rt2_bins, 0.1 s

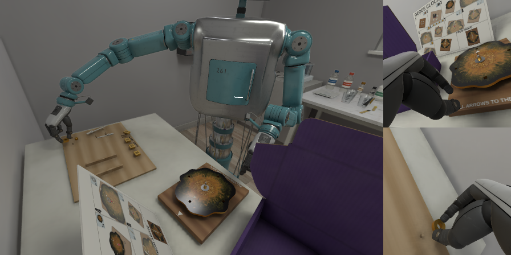R 467 -630 848, 0 -1 -100, 98 -18 0, 9, tips 15 28 125, 16 59 126, 7 44 66. L 473 95 877, 21 -30 -93, -96 12 -25, 5, tips 15 -32 124, 16 -61 125, 6 -44 75. Base. Camera 953 16 1288, -85 -18 -50, -24 97 5

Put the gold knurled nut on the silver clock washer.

0 130 139 137 129 128 135 255 128 128 128 128 128 128 128 128 128 128 128 128 128 128 128 240 128 128 128 128 128 128 128 128 128 128 128 128
